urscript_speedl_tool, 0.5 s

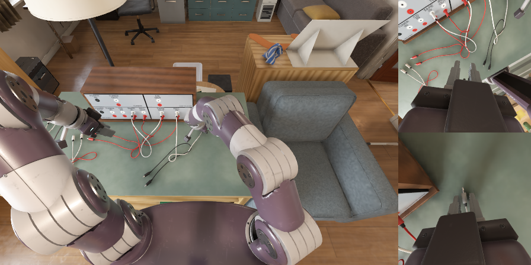R 21 764 535, 19 91 37, 89 -1 -45, 24. L -338 548 375, 25 92 29, 76 0 -65, 24. Base. Head 0 55. Camera 784, 0 83 56, 100 0 0

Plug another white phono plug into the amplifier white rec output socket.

speedl(in_tool([-0.005, 0.000, 0.011, 0.00, 0.00, 0.00]), a=5) # right
rq_move(191) # right
speedl(in_tool([0.000, 0.000, 0.000, 0.00, 0.00, 0.00]), a=5) # left
rq_move(191) # left
set_base([0.000, 0.000, 0.000])
set_head([0.00, 0.00])
